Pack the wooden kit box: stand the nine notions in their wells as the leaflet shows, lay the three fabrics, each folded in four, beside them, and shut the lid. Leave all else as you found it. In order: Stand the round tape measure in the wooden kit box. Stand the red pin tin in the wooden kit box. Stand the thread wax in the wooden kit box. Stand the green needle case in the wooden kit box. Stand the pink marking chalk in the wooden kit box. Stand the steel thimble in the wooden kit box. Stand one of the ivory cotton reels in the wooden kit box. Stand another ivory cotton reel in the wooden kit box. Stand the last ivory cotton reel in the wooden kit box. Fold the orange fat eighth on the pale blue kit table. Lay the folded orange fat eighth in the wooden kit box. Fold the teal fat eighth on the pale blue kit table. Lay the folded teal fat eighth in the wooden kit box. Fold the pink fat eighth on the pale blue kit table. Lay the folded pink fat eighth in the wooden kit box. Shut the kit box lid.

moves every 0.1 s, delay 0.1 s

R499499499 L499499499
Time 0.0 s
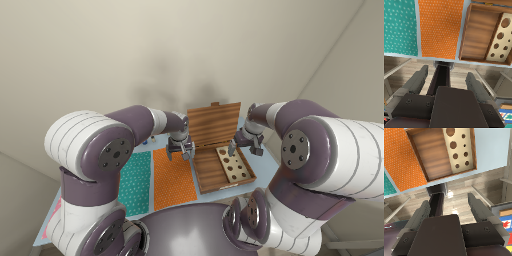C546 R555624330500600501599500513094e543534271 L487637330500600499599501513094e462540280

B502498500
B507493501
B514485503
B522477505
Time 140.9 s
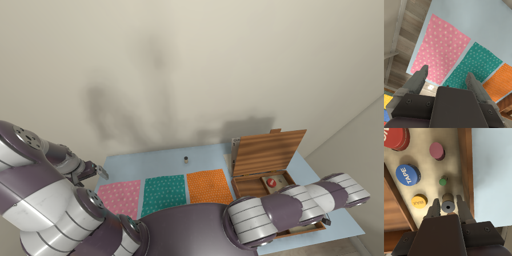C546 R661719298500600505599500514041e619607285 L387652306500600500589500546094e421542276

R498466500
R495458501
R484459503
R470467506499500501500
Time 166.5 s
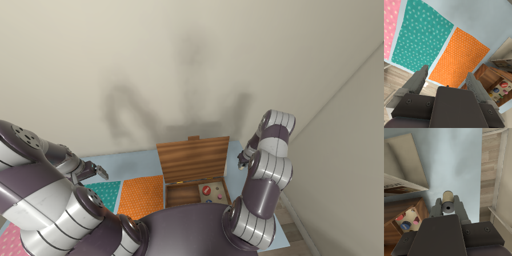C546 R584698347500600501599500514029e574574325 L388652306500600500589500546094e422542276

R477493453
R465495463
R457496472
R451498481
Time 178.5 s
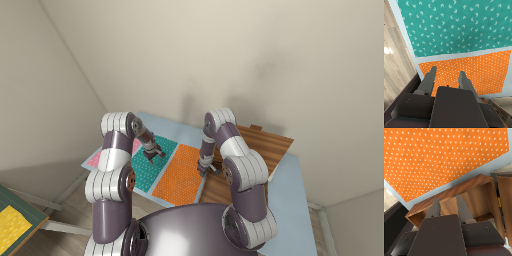C546 R517701342500600500558500582041e522576328 L444692357500600499562501578055e446575322

R491520506500487501509 L527536518501485499497
R492520504500488501500 L524535514501485500500
R493518504501489500500 L521532512502485500500
R495514503501491500500 L517526509502488499500
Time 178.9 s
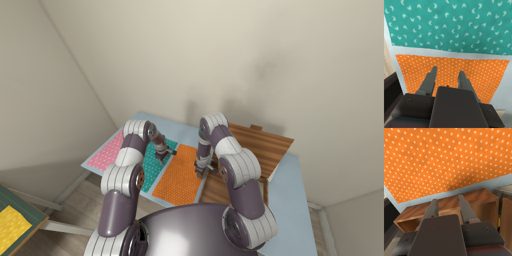C546 R513710345500600500541500591050e518585331 L455708365499600499542501591052e452590328

R496510502501493500500 L512520506501492499500
R498505500 L506510503501495500500
L503503501501498500500
R500499499
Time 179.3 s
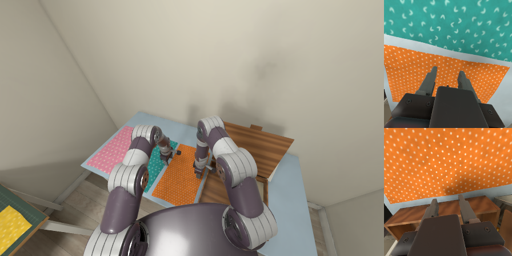C546 R512713346500600500537500593050e518588331 L457713366500600500537500593052e455596329

hold
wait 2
L499499499
L499498498
hold
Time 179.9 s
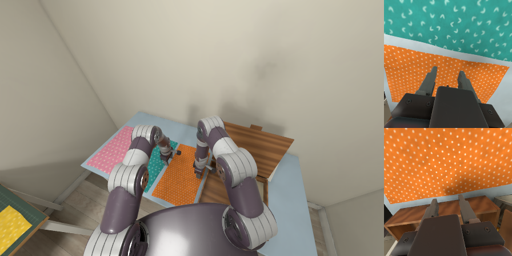C546 R512713346500600500537500593050e518588332 L457712366500600500537500593052e454596329

hold
hold
R500506500 L500507499
R501514500 L501516498
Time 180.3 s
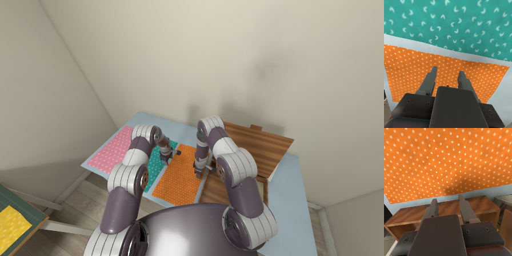C546 R512714346500600500537500593050e517588332 L457715366500600500537500593052e454596330

R502523501 L501525496
R502526502500500501500 L501528496
R502526500 L501528496
R502522500 L501524497
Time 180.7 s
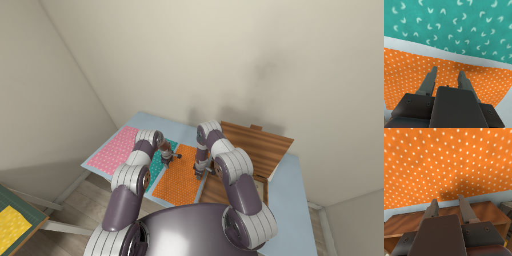C546 R513724347500600500537500593050e517599335 L458725365500600500537500593052e455606330

R501517499500500500500 L501518498
R501513499 L500514498
R500509499 L500509499
R500506500 L500506499
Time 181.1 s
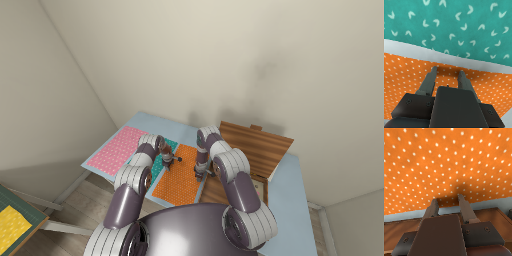C546 R513730347500600500537500593050e518605336 L458731365500600500537500593052e455613331

R500504499
R500504499
hold
hold
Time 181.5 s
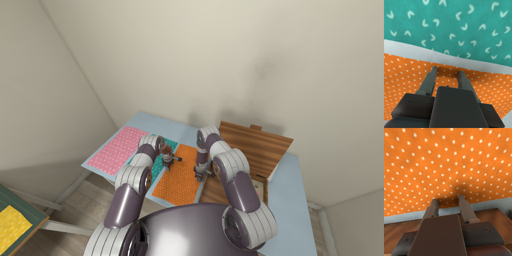C546 R513730348500600501537499593050e517605337 L458731365500600500537500593052e455613332

R500504499499500500490 L500503499500500500490
R500504499499500500490 L500503499500500500490
R500504498499500500490 L500503499501500499490
R500504498499499500490 L500503499501500499490
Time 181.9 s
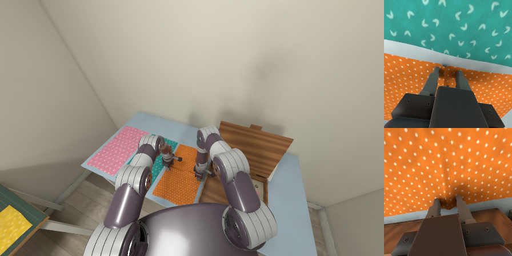C546 R513730348499600501537499593031e517605336 L458731365500600500537500593033e455613332

R500504498499500500490 L500503499500500500490
R501504498499500500490 L500503500500500500490
R501504498499500500490 L500503499501500500490
R501504498499500500490 L500503499501500500490
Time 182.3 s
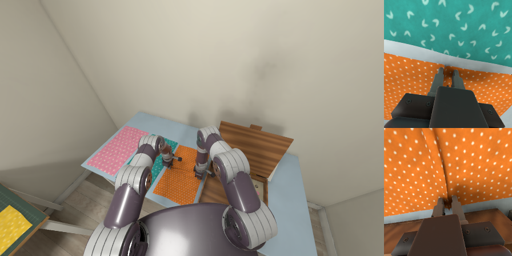C546 R513730348499600501537500593015e518605336 L458731365500600500537500593018e455613332

R500504498499500500492 L500503499500500500491
R500504498499500500494 L500503499500500500493
L500503499500500500495
hold
